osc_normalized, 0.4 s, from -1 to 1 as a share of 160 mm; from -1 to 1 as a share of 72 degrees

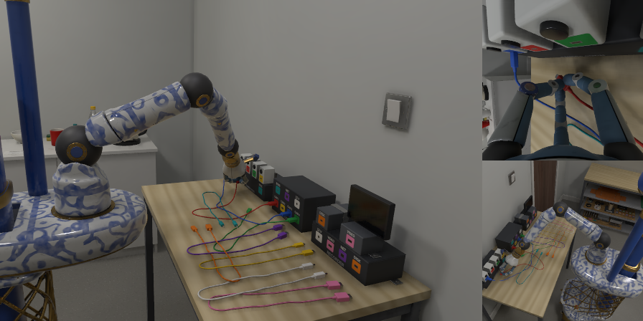R 639 304 49, 41 57 -71, -41 -58 -70, 4, tips 0 -5 143, 12 2 145, -12 2 145. Base. Camera 59 -1050 547, 38 88 -27, 92 -39 4

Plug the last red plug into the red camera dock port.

[-0.025, 0.023, 0.133, 0.001, -0.009, -0.116, 1.00, 0.000, 0.000, 0.000, 0.000, 0.000, 0.000, 0.000, 0.000, 0.000, 0.000, 0.000, 0.000]
